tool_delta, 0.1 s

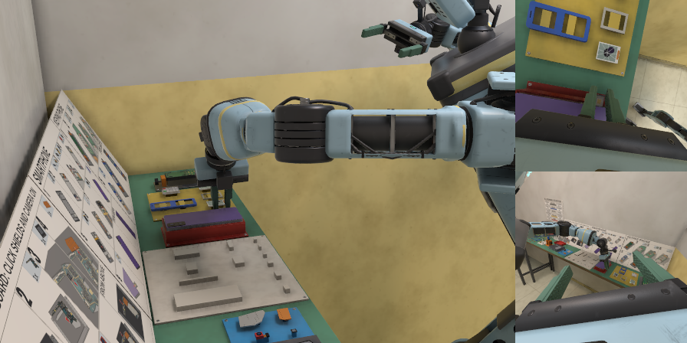R 308 140 1524, -75 7 -65, -63 -37 69, 110. L -101 461 1296, -8 92 39, 97 -2 23, 17. Base. Camera 501, -1 29 96, 100 4 0

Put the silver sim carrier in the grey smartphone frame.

L496500497500500500498 B500500500
